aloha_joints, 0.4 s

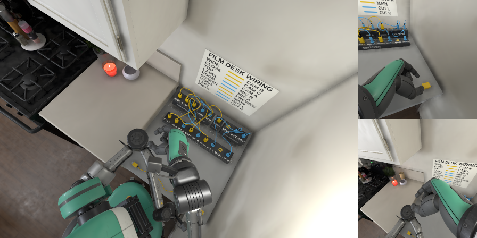R joints 140 -7 -48 47 102 -86 53, 401 203 506, -38 55 -74, 82 57 0, 10, tips 15 29 124, 15 65 126, 6 43 74, -10 40 66, -22 39 59. L joints 104 23 -93 128 36 -88 147, 452 -98 53, 28 -59 -76, -91 -42 0, 15, tips 15 -26 124, 15 -68 125, 6 -44 74, -10 -40 66, -21 -39 60. Torso joints 159. Base. Camera 353 72 1028, 25 26 -93, 85 -52 8
[1.818, 0.396, -1.628, 2.240, 0.622, -1.541, 2.567, 0.15, 0.015, -0.026, 0.124, 0.015, -0.068, 0.125, 0.006, -0.044, 0.074, -0.010, -0.040, 0.066, -0.021, -0.039, 0.060, 2.436, -0.124, -0.834, 0.813, 1.775, -1.496, 0.927, 0.10, 0.015, 0.029, 0.124, 0.015, 0.065, 0.126, 0.006, 0.043, 0.074, -0.010, 0.040, 0.066, -0.022, 0.039, 0.059, 0.159, 0.000, 0.000, 0.000]

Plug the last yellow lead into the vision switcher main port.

[1.801, 0.392, -1.640, 2.240, 0.596, -1.539, 2.588, 0.15, 0.015, -0.026, 0.124, 0.014, -0.068, 0.125, 0.007, -0.044, 0.074, -0.010, -0.040, 0.066, -0.021, -0.040, 0.059, 2.435, -0.124, -0.834, 0.814, 1.775, -1.495, 0.927, 0.10, 0.015, 0.029, 0.124, 0.015, 0.064, 0.126, 0.006, 0.043, 0.074, -0.010, 0.041, 0.067, -0.021, 0.039, 0.059, 0.159, 0.000, 0.000, 0.000]
